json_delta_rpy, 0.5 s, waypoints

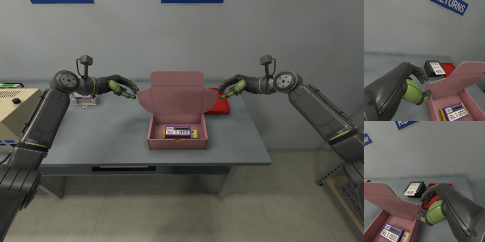R 631 -194 181, 4 78 -62, 100 -5 1, 26, tips 15 26 124, 24 67 125, 6 67 125, -10 40 66, -21 39 59. L 644 161 184, -2 -79 -61, -100 4 0, 26, tips 15 -26 124, 24 -67 125, 6 -67 125, -10 -40 66, -21 -39 60. Base. Head -3 44. Camera 105 -5 543, 72 -4 -70, -5 -100 0

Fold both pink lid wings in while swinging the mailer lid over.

{"right": {"position": {"x": 1.1, "y": 35.4, "z": 0.1}, "grip": 0.16, "thumb": {"thumb_x": 0.0, "thumb_y": 6.0, "thumb_z": 0.0}, "index": {"index_x": 0.0, "index_y": -4.0, "index_z": 0.0}, "middle": {"middle_x": 0.0, "middle_y": -5.0, "middle_z": 0.0}, "ring": {"ring_x": 0.0, "ring_y": 0.0, "ring_z": 0.1}, "little": {"little_x": 0.3, "little_y": 0.0, "little_z": 0.1}}, "left": {"position": {"x": -0.5, "y": -31.9, "z": -1.6}, "grip": 0.18, "thumb": {"thumb_x": 0.0, "thumb_y": -4.0, "thumb_z": 0.0}, "index": {"index_x": 0.0, "index_y": 4.0, "index_z": 0.0}, "middle": {"middle_x": 0.0, "middle_y": 5.0, "middle_z": 0.0}, "ring": {"ring_x": -0.4, "ring_y": 0.0, "ring_z": 0.1}, "little": {"little_x": 0.3, "little_y": 0.1, "little_z": 0.4}}}
